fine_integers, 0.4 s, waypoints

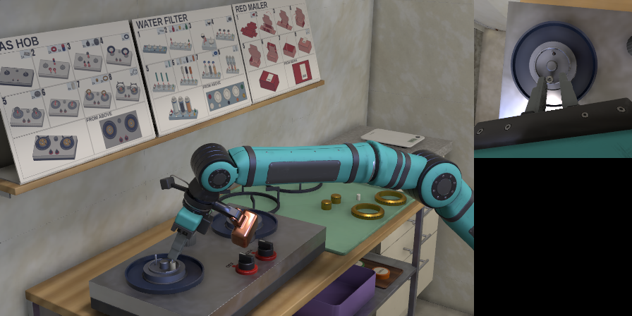R 766 768 146, 39 12 -91, 30 -96 0, 22. Camera -75 1906 831, 49 -81 -31, -86 -51 0
76582,76773,14635,-29833,-4514,-6304,2159

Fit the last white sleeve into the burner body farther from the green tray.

72058,61362,15965,-31176,674,-4167,2159
